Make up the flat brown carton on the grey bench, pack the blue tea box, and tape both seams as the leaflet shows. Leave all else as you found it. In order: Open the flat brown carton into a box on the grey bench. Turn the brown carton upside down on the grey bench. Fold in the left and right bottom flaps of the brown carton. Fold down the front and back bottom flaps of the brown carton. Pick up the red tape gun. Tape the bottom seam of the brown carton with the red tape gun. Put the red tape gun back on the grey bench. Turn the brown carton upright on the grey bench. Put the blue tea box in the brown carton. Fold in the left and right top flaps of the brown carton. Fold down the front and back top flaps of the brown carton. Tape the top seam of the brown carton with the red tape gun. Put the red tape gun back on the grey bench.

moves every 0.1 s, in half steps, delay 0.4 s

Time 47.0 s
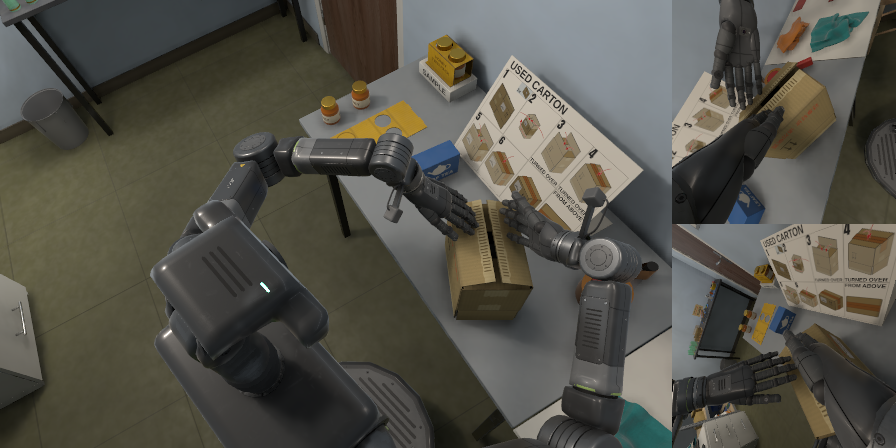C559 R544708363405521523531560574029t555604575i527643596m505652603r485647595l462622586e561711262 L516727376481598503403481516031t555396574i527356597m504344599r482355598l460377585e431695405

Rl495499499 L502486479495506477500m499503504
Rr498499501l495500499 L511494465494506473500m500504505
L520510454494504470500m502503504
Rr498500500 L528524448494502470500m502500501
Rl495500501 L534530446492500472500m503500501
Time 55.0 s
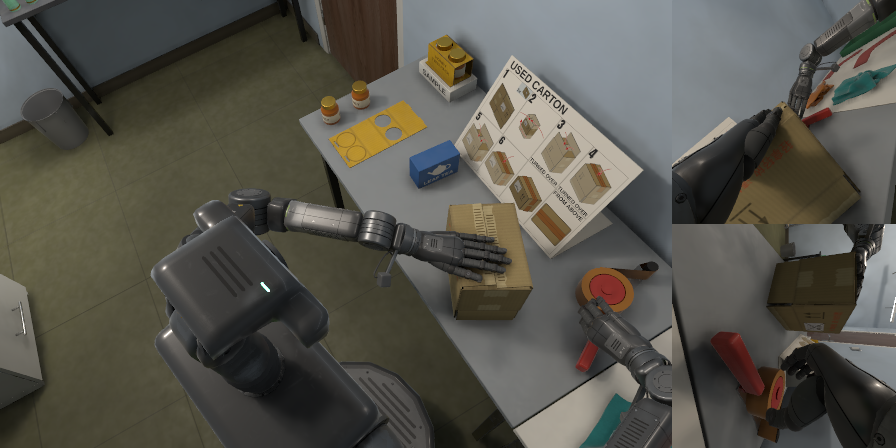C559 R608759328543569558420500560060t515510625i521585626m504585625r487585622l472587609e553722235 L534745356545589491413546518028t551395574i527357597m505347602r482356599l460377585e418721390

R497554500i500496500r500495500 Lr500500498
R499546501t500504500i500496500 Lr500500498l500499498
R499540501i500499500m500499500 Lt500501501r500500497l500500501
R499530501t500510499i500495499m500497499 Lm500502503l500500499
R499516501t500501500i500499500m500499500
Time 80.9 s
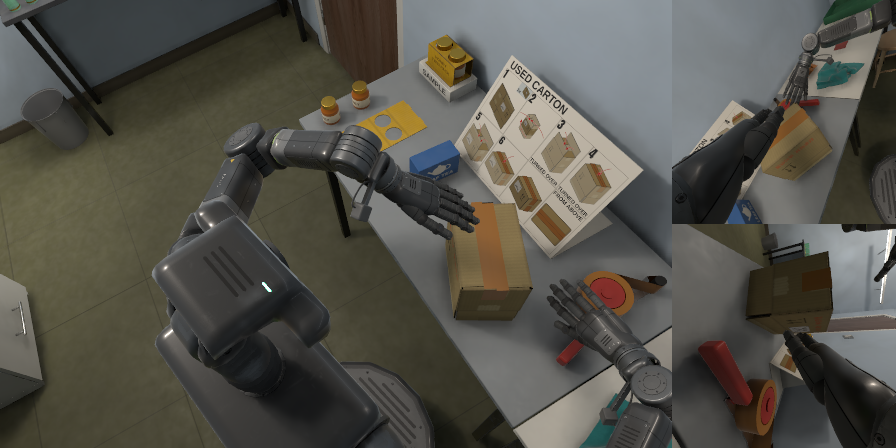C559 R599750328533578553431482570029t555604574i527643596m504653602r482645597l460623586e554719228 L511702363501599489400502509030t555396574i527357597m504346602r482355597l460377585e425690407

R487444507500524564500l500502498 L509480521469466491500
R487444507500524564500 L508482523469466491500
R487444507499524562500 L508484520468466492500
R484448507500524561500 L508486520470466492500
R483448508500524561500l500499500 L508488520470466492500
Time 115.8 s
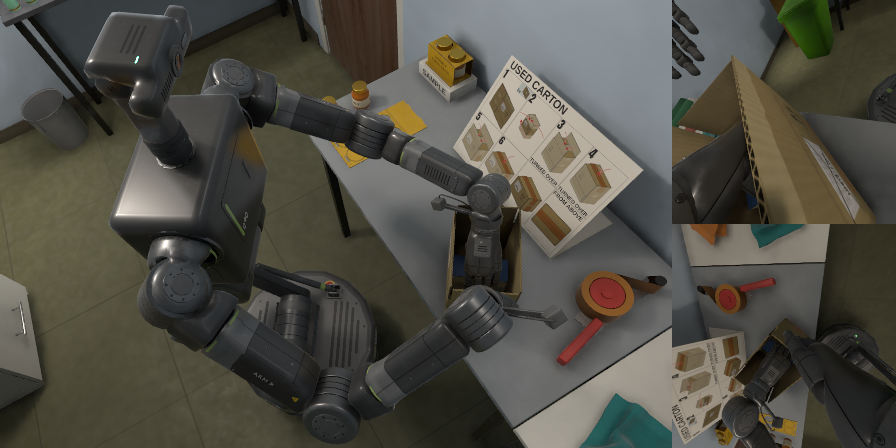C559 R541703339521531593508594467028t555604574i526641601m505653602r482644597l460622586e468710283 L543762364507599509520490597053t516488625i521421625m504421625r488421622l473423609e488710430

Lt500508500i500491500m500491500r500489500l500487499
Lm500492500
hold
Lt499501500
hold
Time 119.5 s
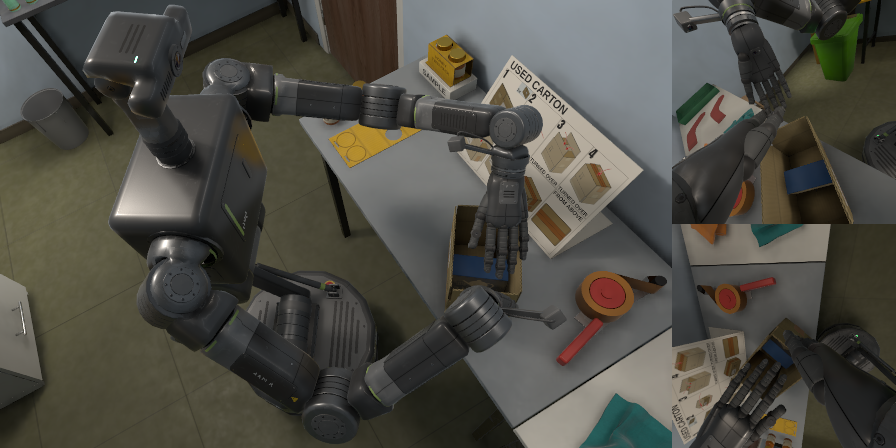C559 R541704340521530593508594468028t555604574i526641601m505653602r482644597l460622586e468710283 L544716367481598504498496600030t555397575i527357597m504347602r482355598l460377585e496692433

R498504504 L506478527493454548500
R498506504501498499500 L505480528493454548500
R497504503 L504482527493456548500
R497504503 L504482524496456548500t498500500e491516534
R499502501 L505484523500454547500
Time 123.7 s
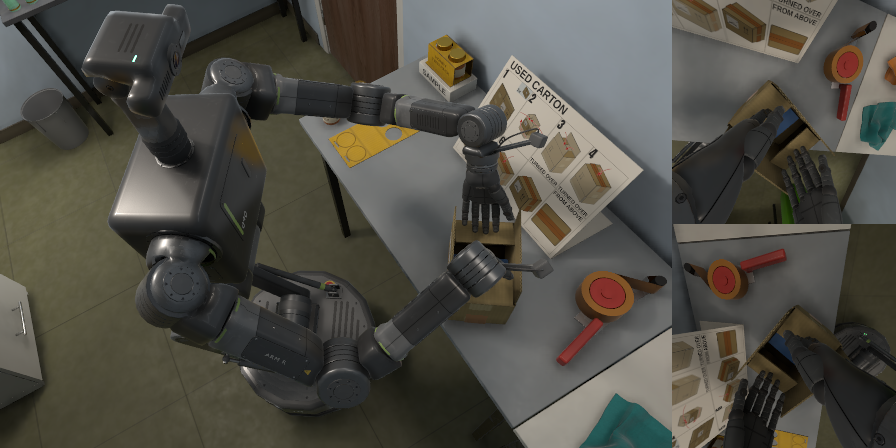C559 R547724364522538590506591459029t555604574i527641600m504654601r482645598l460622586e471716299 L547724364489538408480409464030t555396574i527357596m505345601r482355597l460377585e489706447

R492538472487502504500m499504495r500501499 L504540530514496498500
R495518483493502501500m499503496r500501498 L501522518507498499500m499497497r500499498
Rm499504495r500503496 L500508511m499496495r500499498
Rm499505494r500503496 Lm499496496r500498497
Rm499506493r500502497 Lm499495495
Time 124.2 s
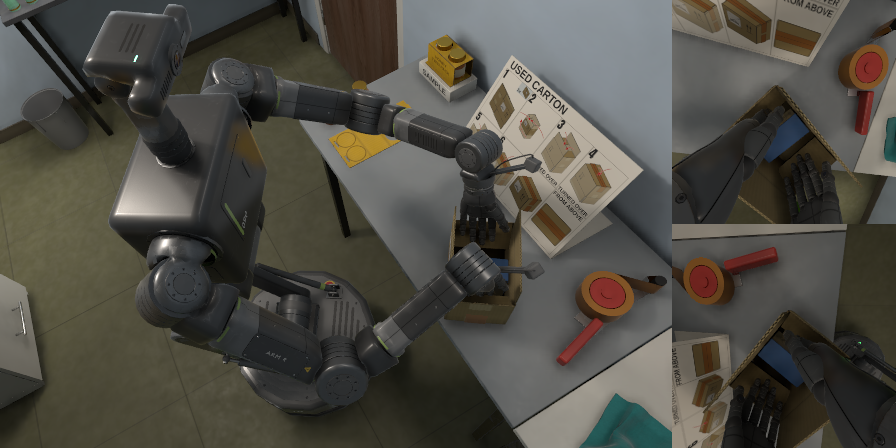C559 R546739361522550584503586448026t555604574i527641600m505649607r482643600l460622586e468718299 L548739367491549413479414453027t555396574i527357596m504351606r482357599l460377585e487709447

Rm499504495 Lm499495494
Rm498505494 Lm499496495r500497496
Rm498505493 Lr500496496
Rm498506492r499501499 Lm499494493
Rm498507491 Lm499494493r499496496
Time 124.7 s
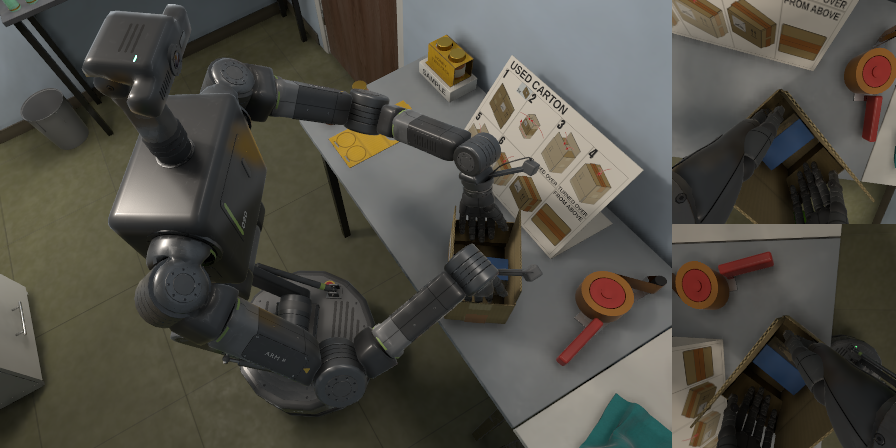C559 R546740361522551583504585447027t555604574i527641600m505650606r483644598l460622586e468719299 L547740367492551414479415452028t555396574i527357596m505349605r483358600l460377585e487709446

Rm498507492 Lm498494493r499497496
Lm498495493r499497496
Rm498507492 L501502510
Rm498507491r501500500 Lm499499498
Rm498508490 Lm499500499
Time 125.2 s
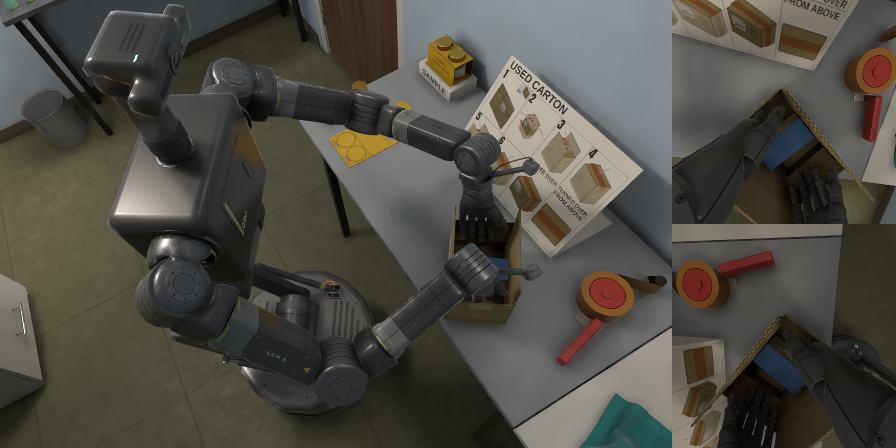C559 R546740361522551583504585447027t555604574i527641600m505650605r482645597l460622586e468719299 L547740367492550414479415452030t555396574i527357596m504346602r482354597l460377585e487709447

Lm500497494
R499494496501502501500i500500499m498507490 L497492500500500500500m501499498
R501476513506500500500m498506491e511490503 L495476483496500501500m501500500
R504452524507500499500i500500499m499505493 L494452476493502501500m501500499
R502432526i500504495m500505493 L493432479493502501500e516474493
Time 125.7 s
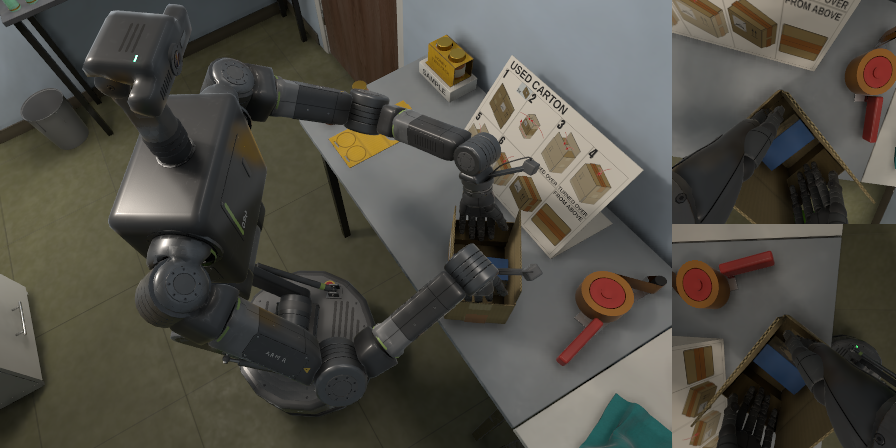C559 R546740361522551583504585447029t555604574i527641600m504654602r483645597l460622586e468719299 L548741367492551414479415452029t555396574i527357596m503347603r482355598l460377585e487709447

R501420516503500500500m501504495e528464501 L495422486m500499499
R498412507m501502497e531450487 L496412493m500499499r500499499
R497408500m501495506e531448487 L497408500r501502503
R497402494m501493509e528450495 L500402506m500499498r501503504
R496422493m501494508e521462499 L498422507r500502502
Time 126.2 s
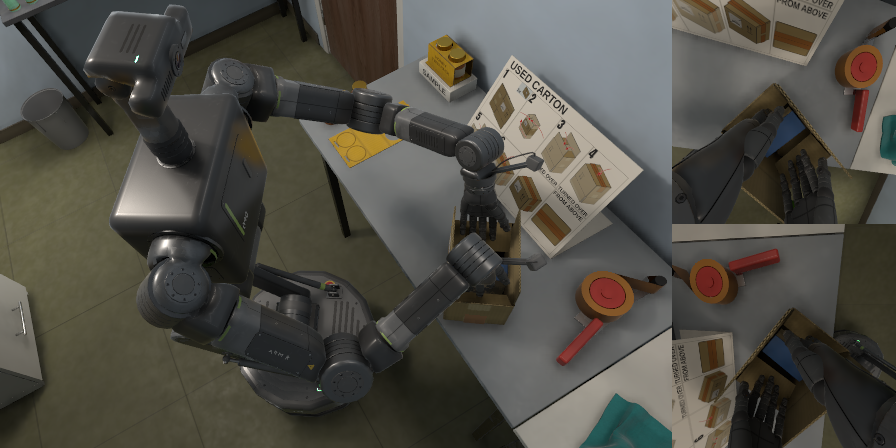C559 R547729365523547585503587451031t555604574i526640601m503660592r483645597l460622586e472714300 L547729363491547412480413456028t555396574i527357596m504349606r482352594l460377585e490705445

R496456496 L498458504r500501501
Lm500499499r500501500
Lm500499499
L497498500
R499492501 L496492498m500498498
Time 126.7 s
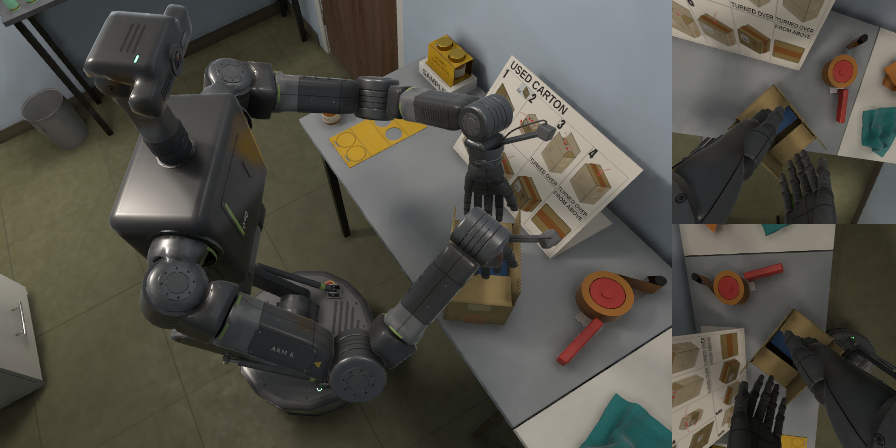C559 R547710364522547585503587451028t555604574i526641601m504654601r483645597l460622586e478704298 L547710364491547412480413455028t555396574i527357596m504351607r482354597l460377585e494696444

R496454504 L494454497
R494420506500500497500e523448492 L492420497499504496500m500498498
R496430504505492487500e513458479 L482432504503516480500m500499498
R500464500509484478500 L473470515509530463500m500499498
R504486499512480475500 L467494520512538452500
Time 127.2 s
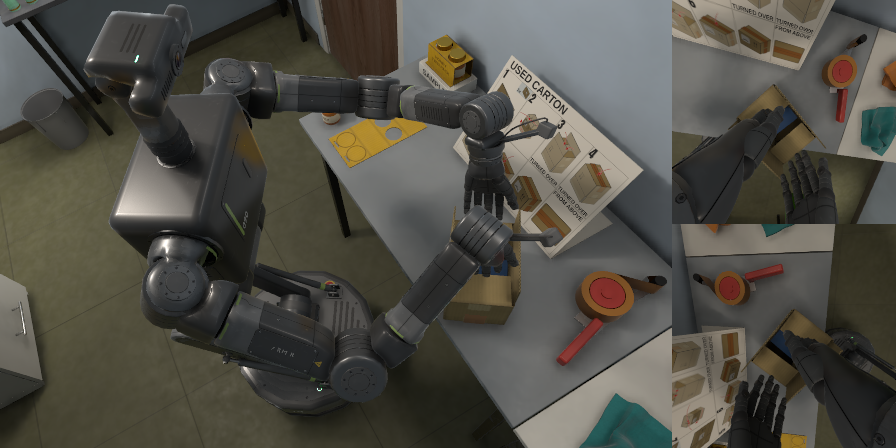C559 R547707365522547585503587451028t555604574i526641601m504653602r483645597l460622586e479702299 L547707363491547412480413456028t555396574i527357596m504349605r482356597l460377585e494695444

R506490497512480472500 L468498522511538451500m500499499
R504490499512480472500 L468496522511538451500m500499499
R504490499512480472500 L467496520511538451500
R504488499512480472500 L467496520511540451500m500498498
R504490499512478472500 L467496520511538451500m500497496
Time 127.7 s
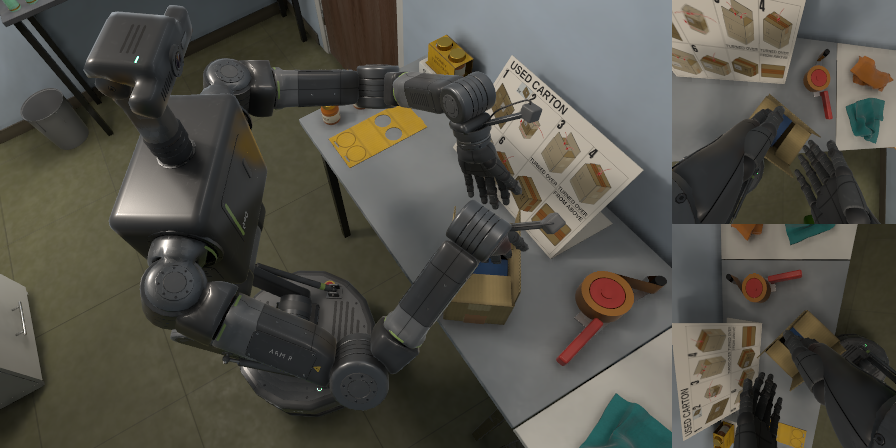C559 R547696365518537591524588459028t555604574i526641601m504653602r483645597l460622586e479700294 L541698367486557419445428459028t555396574i527357596m504350607r482356597l460377585e494692451

R506488500512478472500 L467498523511538454500
R507490499512480475500 L464496526510538452500m500499499e470502562
R507488499512482475500 L465498530510538452500m500499499
R506488500512480472500 L464498534512538452500
R506488500512480472500 L467498537518542464500m500499498
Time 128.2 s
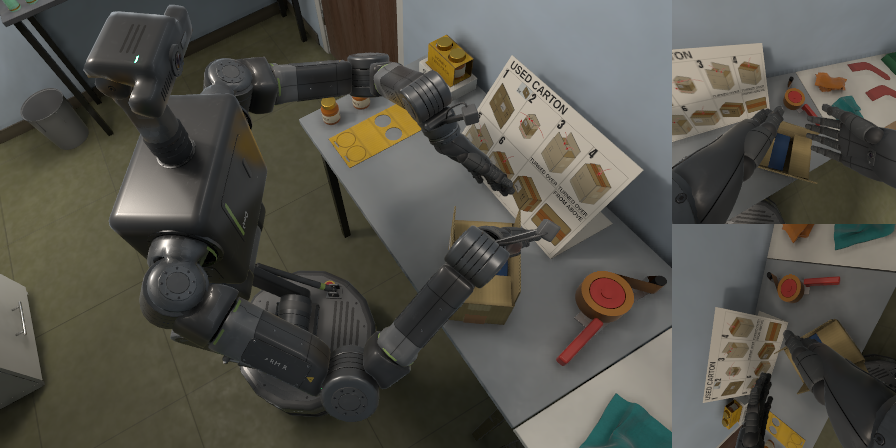C559 R549694365508523597551582476028t555604574i526641601m504653602r483645597l460622586e475705291 L533698372488571431409464479028t555396574i527357596m504349605r482356597l460377585e488695464

R504490499512480472500 L468496542525548477500m500499498
R502488496511480473500 L469496546529552487500
R502488493511478473500 L469498549533552491500m500499499
R497486491510478476500 L468500553534552492500m500499499
R493486487509478478500 L466500557537552492500
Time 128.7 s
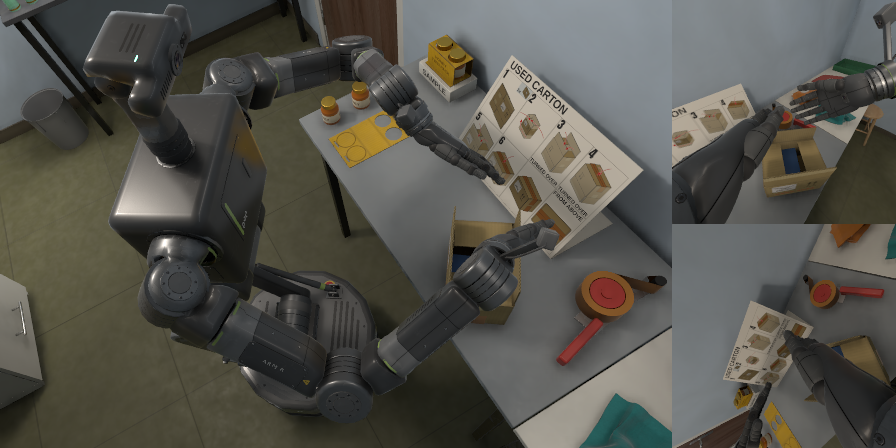C559 R550691365494513599572569495028t555604574i526641601m504653602r483645597l460622586e472709291 L524699382491583445401498513028t555396574i527357596m504349606r482356597l460377585e480693479

R479482475503474483500 L467500559537552492500m500497496
R467478462496470493500 L466498560536554494500m500499498
R459476451490468498500 L465500559534554492500
R457476449489470500500 L466500554533550494500m500499499
R471484467493480501500 L478500535523532495500m500499499
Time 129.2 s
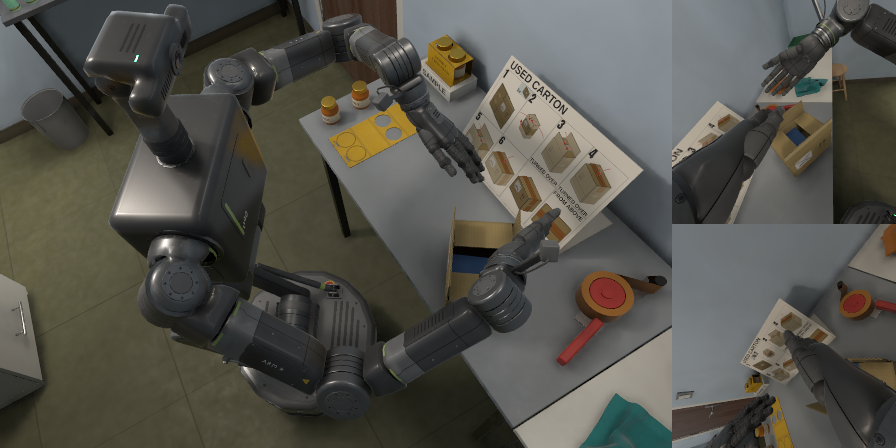C559 R549688363479507597583554514028t555604574i526641601m504653602r483645597l460622586e472710292 L517699395481595476414495551028t555396574i527357596m504349605r482356597l460377585e477686485

hold
Lm500498498
Lm500499498
R497498500
hold
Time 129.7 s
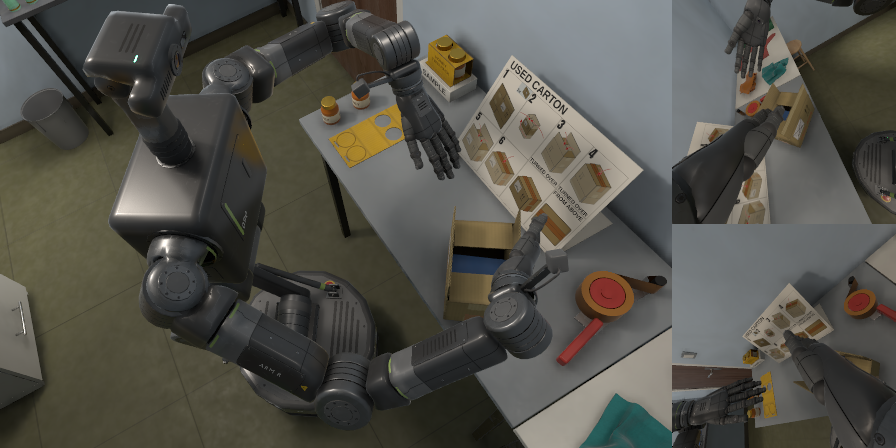C559 R540684353458514589579555529028t555604574i526641601m504653602r483645597l460622586e474703287 L510700409482598508438483576028t555396574i527357596m504349606r482356597l460377585e475681489

Lm500500499
L496498496m500496495
Lm500495494
hold
hold
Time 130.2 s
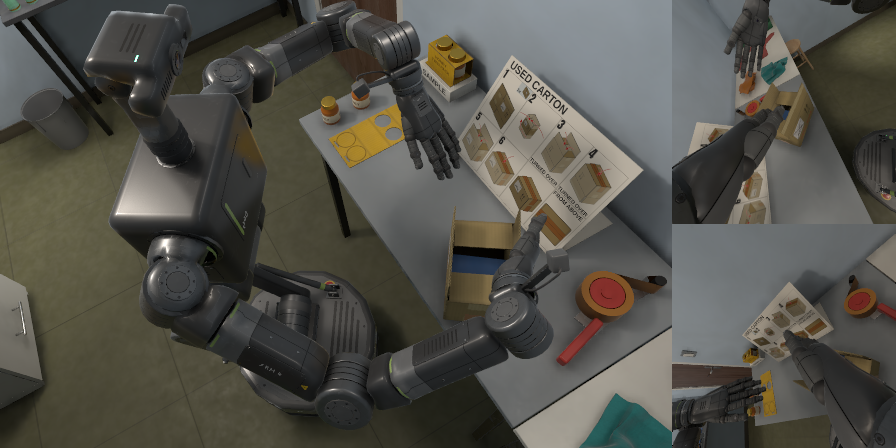C559 R540684353457514589579555529028t555604574i526641601m504653602r483645597l460622586e474703288 L510700409482598508438483576027t555396574i527357596m504352608r482356597l460377585e475681489

B500497503
B501491510
B503481521
B505471533
B506461543
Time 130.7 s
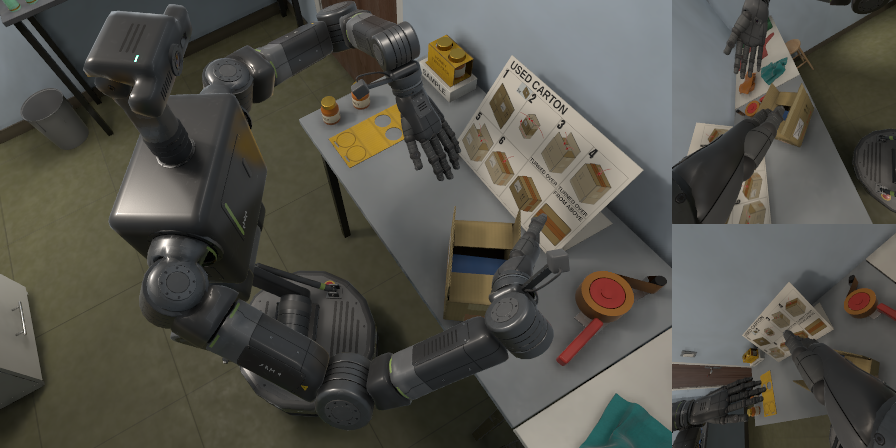C559 R541684353457514589578555529028t555604574i526641601m504653602r483645597l460622586e474703287 L510700409482598508438483576028t555396574i527357596m504350606r482355597l460377585e475681488

B508453552
B510447559
B511442565
B511439569
B512437572
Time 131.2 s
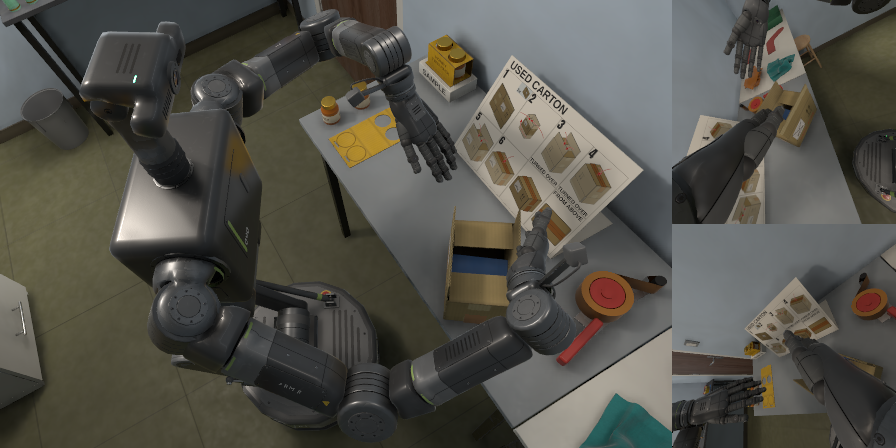C559 R544684353446514583574555539028t555604574i526641601m504653602r483645597l460622586e487703279 L506700404481598505428483567028t555396574i527357596m504350606r482355597l460377585e462681478

B513437572
B512439570
B511441567
B510445562
B509452554
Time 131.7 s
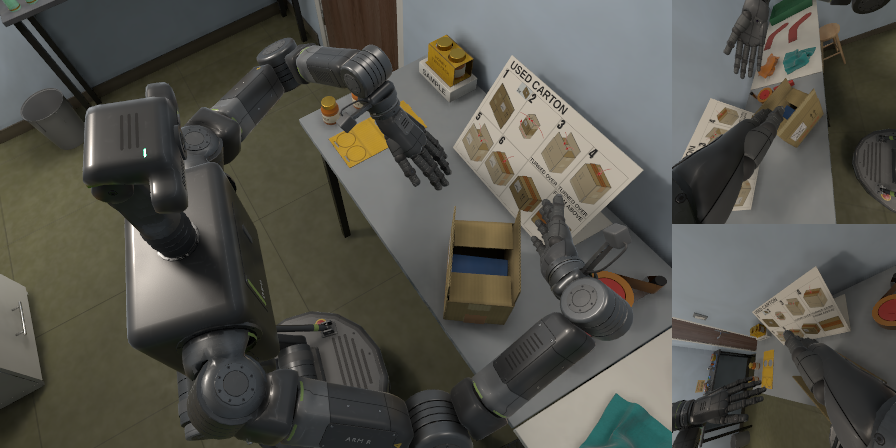C559 R551684355426514566561555557028t555604574i526641601m504653602r483645597l460622586e515703270 L501700395481598500413483546028t555396574i527357596m504350606r482355597l460377585e439681456

B507460546
B505467538
B503477526
Lm501500500 B502486515
Lm501500500
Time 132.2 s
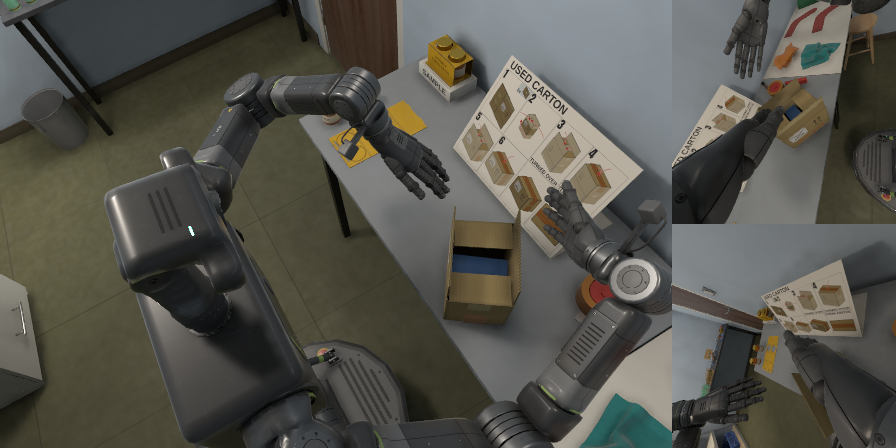C559 R557684358414513548547555569028t555604574i526641601m504653602r483645597l460622586e540703267 L500700386481598496405482526028t555396574i527357596m504349606r482356597l460377585e425681432

Lm500500499
Lm500500499
hold
Lm500494493
hold
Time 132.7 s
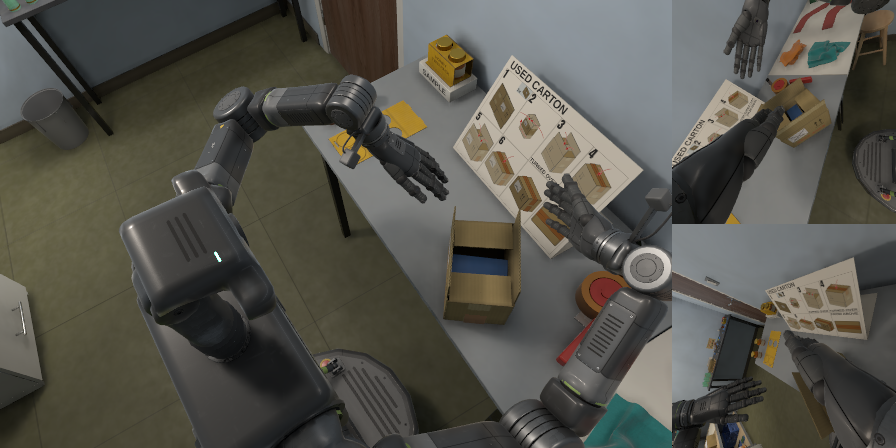C559 R558684360411514544544555571028t555604574i526641601m504653602r483645597l460622586e546703267 L499700384481598495404483521027t555396574i527357596m505351608r482356597l460377585e422681426

hold
hold
Lm499500500
hold
hold
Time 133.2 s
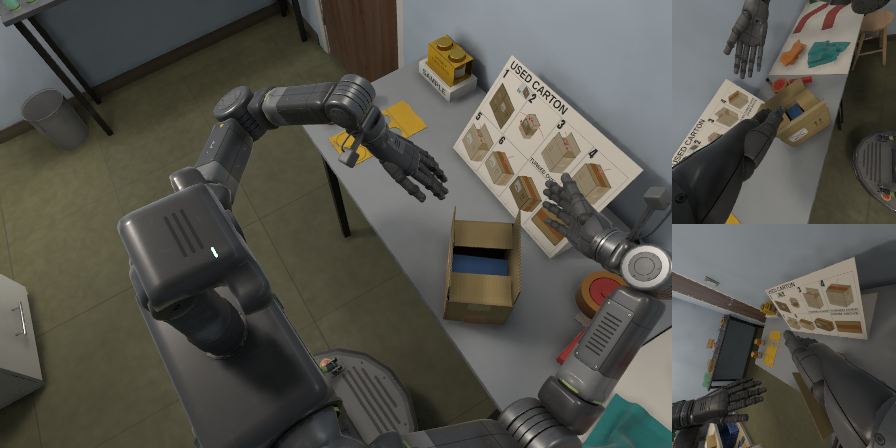C559 R558684360411514544544555571028t555604574i526641601m504653602r483645597l460622586e546703267 L499700384481598495404483521028t555396574i527357596m505349605r482356597l460377585e422681426

R501538499497498500500 L497542497503506500500m500500499
R504580499494496500500 L494586497507512502500
R503604500490496501500 L493612496510514502500m501500499
R503600500492496500500 L494608497510514499500m500494493
R503596500492496500500 L494608497510514499500
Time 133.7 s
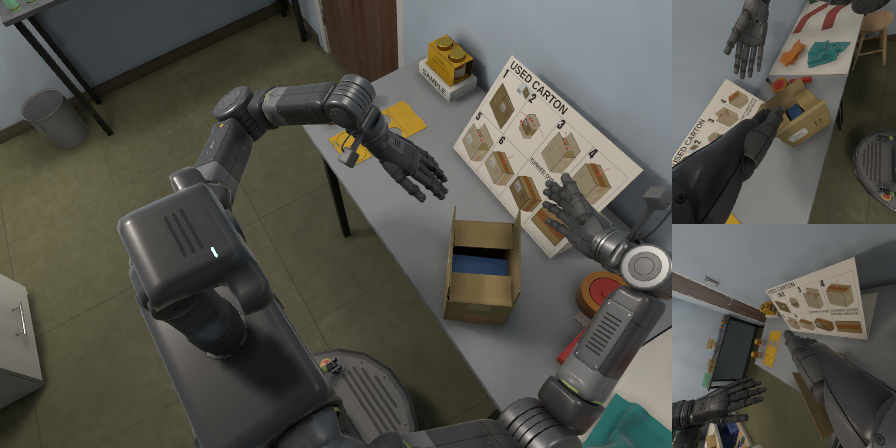C559 R558686360411514543544555571028t555604574i526641601m504653602r483645597l460622586e546704267 L499703384481598496404483522027t555396574i527357596m504351607r482355597l460377585e422682426

R500588500492496500500 L496600498508512500500m500494493
R494564500 L504564496506508500500
R487544501496498498500 L516528493m501500500
R480520502 L526504492
R473506504 L533498491
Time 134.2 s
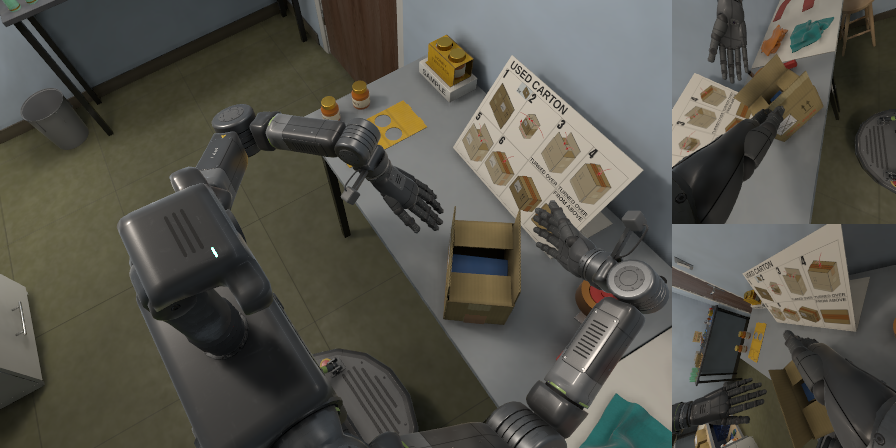C559 R559712360409517539540561568028t555604574i526641601m504653602r483645597l460622586e542711267 L498731384480598506408479532028t555396574i527357596m504349606r482355597l460377585e417693423

R467498503 L536494491m500500499
R463498505 L538496491
R462500506 L540504490m499495493r500501501
R459508506 L541514491m499492490r500500501
R457518507r499499502 L541526491m498490488r500498499
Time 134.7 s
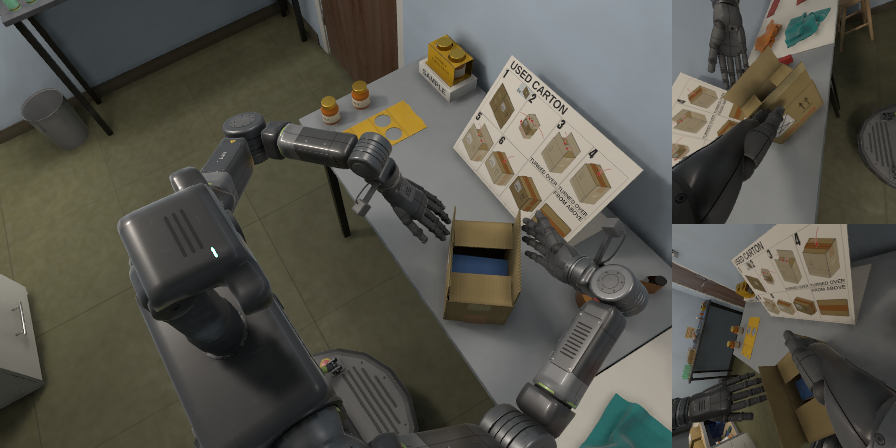C559 R554718361409518538540562568028t555604574i526641601m504654601r483645597l460622586e539715266 L505734383480598507408479534027t555396574i527357596m505352608r482356598l460377585e423696421

R456528509m500497504r499498503 L538536491m498489486
R459540509m500496505r498497504l499500500 L531544492m498489485
R466548508r497496505 L523548495m498490486
R477538505m500499501r496495506 L511536497
Rm500501499 L504518499m499497494
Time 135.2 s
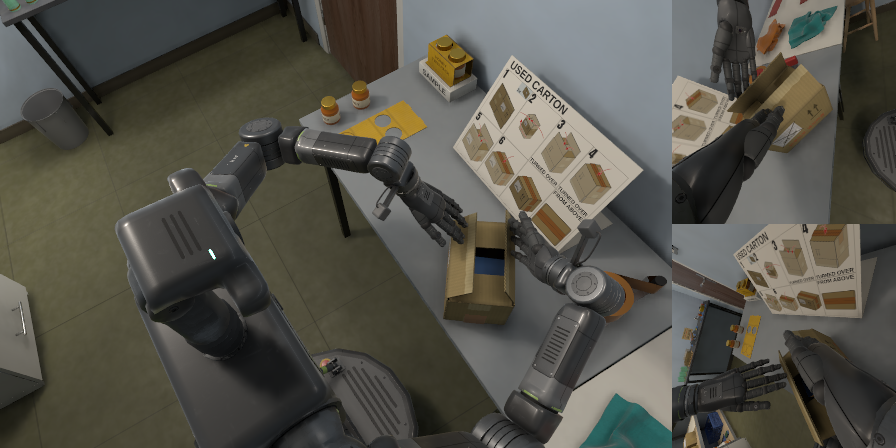C559 R545720362410521539543560567029t555604574i526641601m505655600r484648593l461623585e536719264 L514739381481598507408480534027t555396574i527357596m505353609r483355598l460377585e432699419

Rr496496504l496499501 Lm499498496
Rr497497503l496498501 L500500497499500501500m499499498
Rr497498502 L497492489495502489500m499499500r500499499
Rr498500500l495498501 L496486479491506479500m500500502e466502508
Rl495498502 L502496465488506473500m501501503r500499498
